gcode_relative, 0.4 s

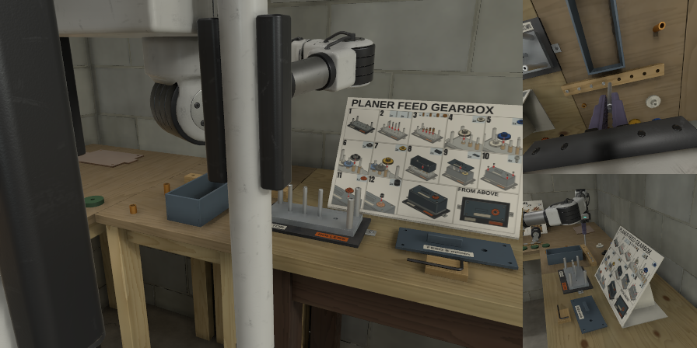R 686 187 167, 0 1 -100, -1 100 1, 9. Base. Camera -257 -343 399, 86 41 -31, 42 -91 -1

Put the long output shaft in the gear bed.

G91 G1 X-29.4 Y-86.1 Z11.4 A0.0 B0.0 C0.0 S0.0
